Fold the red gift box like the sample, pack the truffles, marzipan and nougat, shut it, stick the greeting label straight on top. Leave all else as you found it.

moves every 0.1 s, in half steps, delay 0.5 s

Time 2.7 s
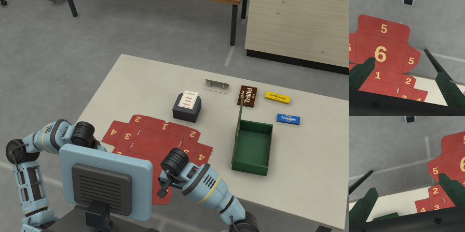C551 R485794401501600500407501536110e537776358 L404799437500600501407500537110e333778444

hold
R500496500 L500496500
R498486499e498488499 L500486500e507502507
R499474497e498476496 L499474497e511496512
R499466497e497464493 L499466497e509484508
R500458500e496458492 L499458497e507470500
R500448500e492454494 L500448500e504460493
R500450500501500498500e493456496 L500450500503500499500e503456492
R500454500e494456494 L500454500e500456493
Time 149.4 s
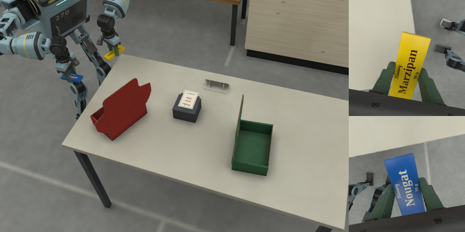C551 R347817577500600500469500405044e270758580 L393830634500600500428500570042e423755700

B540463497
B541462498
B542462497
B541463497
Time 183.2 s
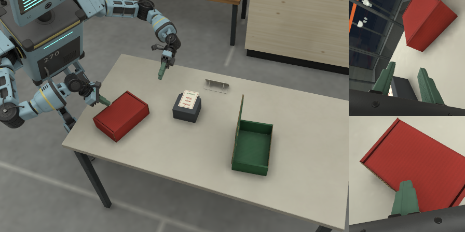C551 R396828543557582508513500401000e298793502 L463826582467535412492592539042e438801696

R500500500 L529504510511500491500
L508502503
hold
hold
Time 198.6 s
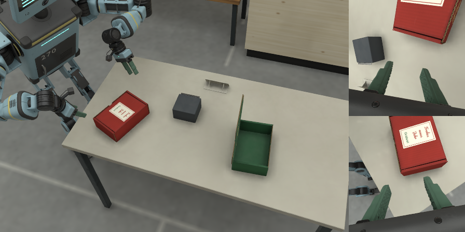C551 R371807515536585539574500432060e277780500 L428812577539585464438553557050e440776666

R501502498
hold
hold
hold
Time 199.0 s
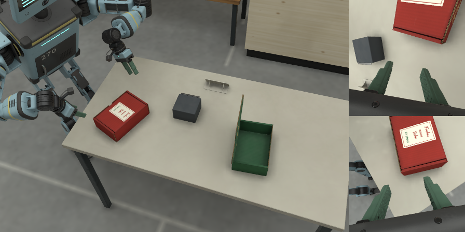C551 R371807515536585539574500433060e277780500 L428812577539585464438553557050e440776666

hold
hold
hold
hold
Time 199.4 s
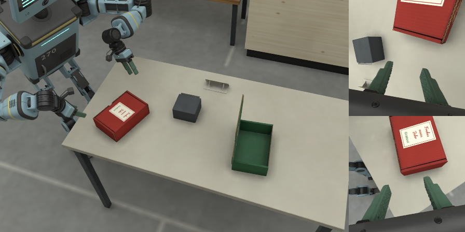C551 R371807515536585539574500432060e277780500 L428812577539585464438553557050e440776666

done
